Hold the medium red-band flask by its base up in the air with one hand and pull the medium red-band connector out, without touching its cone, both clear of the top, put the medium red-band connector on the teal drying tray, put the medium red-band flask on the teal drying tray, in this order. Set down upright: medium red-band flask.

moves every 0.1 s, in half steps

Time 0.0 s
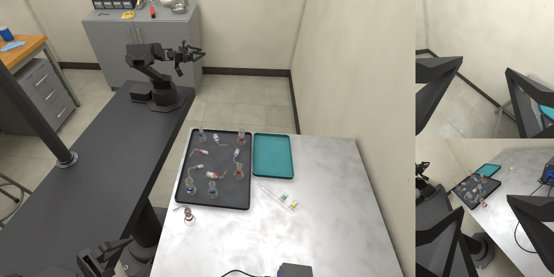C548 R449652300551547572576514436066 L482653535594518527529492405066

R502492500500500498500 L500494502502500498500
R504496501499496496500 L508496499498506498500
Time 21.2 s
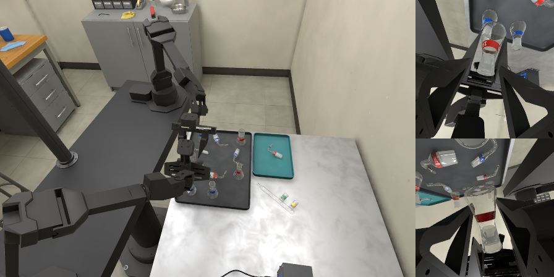C548 R472678386510561579401500513035 L474665378490576436597494477045

hold
hold
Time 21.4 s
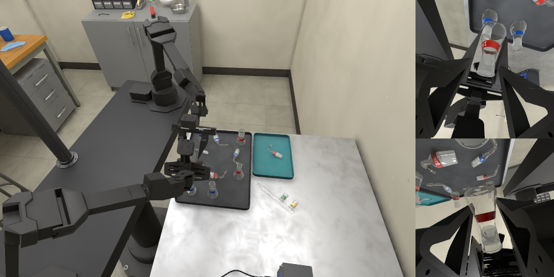C548 R472678386510561579401500513035 L474665377490576436597494477045

L503484492494500499460
L503484492494500499460
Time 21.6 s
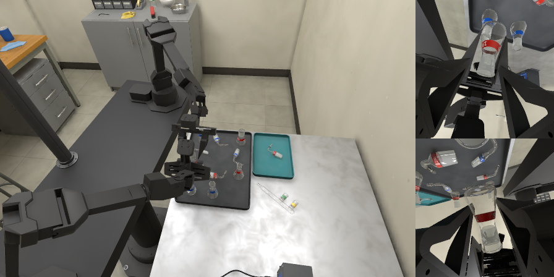C548 R472678386510561579401500513035 L474665377490576436597494477045

L503484492496500499467
hold
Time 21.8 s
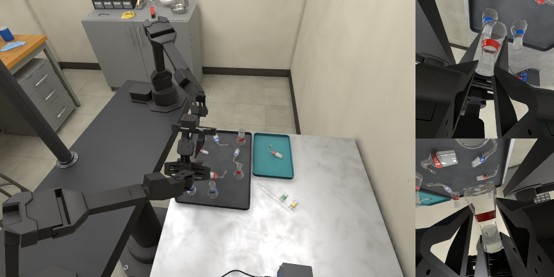C548 R472678386510561579401500513034 L474665377489576435597494477022

hold
hold
R503482504504500497528
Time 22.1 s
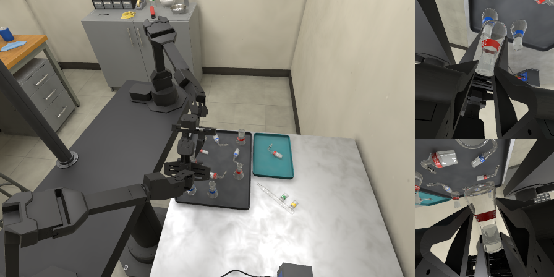C548 R472678386510561579401500513037 L474665377489576435597494477022

hold
hold
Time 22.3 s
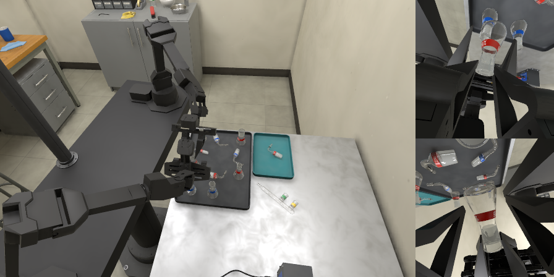C548 R472678386510560579401500513062 L474665377490576435597494477022

hold
R501474496
R499462482503500495500
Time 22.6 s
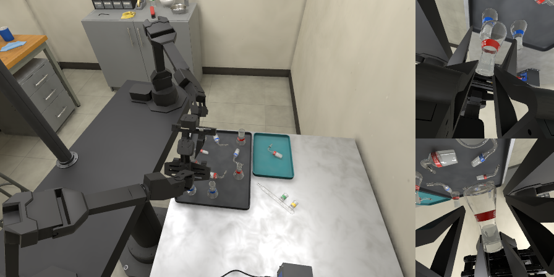C548 R472678386510560579401500513062 L474665377490576435597494477022

R496454460505500493500
R495446436505500493500
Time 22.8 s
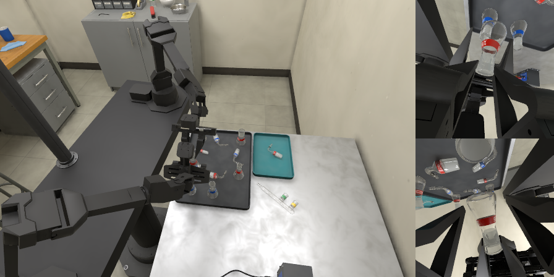C548 R471680383509561578401500512062 L474665377490576435597494477022

R495432420 L510474497493496497500
R495428408505500493500 L522454501491492493500
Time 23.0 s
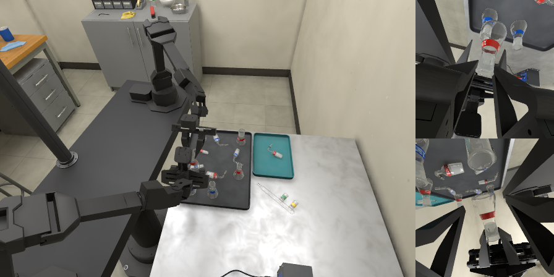C548 R470678376509561578401500512062 L474665377490576435597494477022

R492426404 L548440507489480492500
R490424404503500493500 L579432513489470492500
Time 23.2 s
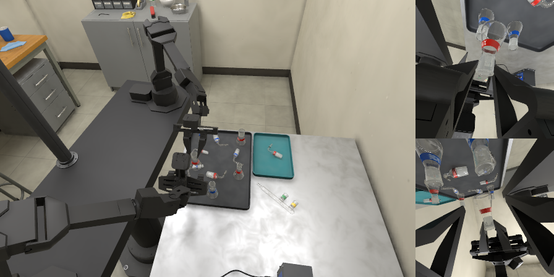C548 R470676369509562578401499512062 L477665377493576435598493482022

R490426415 L607430515490458489500
R492432432503502493500 L630442516493452491500
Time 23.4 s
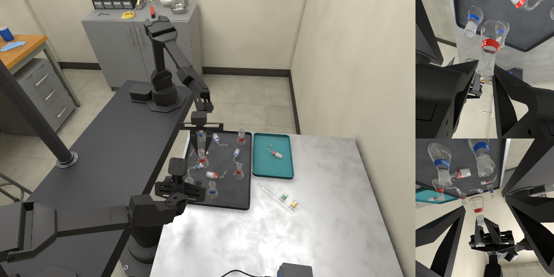C548 R469673362509562578401499512062 L485663379501576435599492493022

R496442454 L640446516493450491500
L644448520490450489500
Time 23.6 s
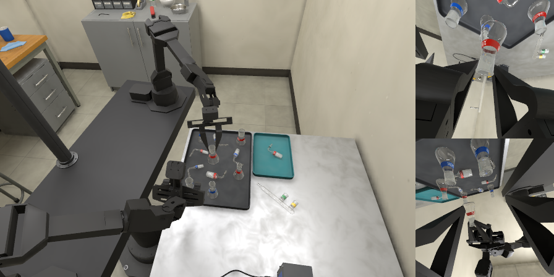C548 R468671359509562578401499513062 L495660381511575435599491507022

L645454522488450490500
L643452522486450490500
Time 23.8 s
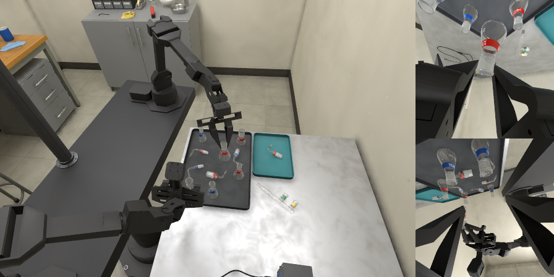C548 R468671358509562578401499513062 L505658383521574436597490520022

L641454522486452490500
L637462523486454490500
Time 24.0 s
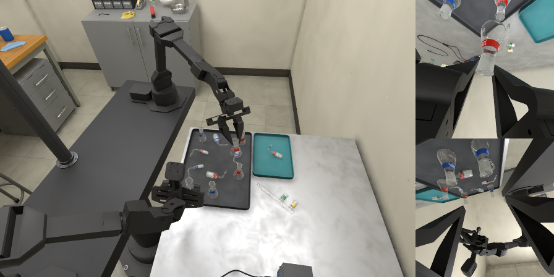C548 R468671358509562578401499513062 L515656384530572437594489533022

L630478522486456490500
L624496521489460493500
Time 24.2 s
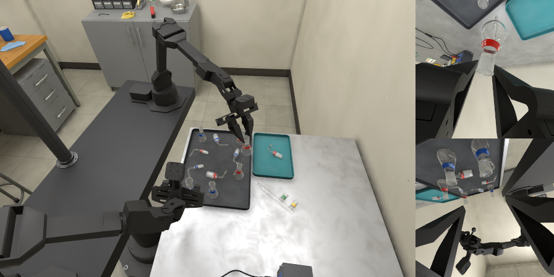C548 R468671358509562578401499513062 L523655386537570439590489542022

L616518520491464495500
L607542517496466499500
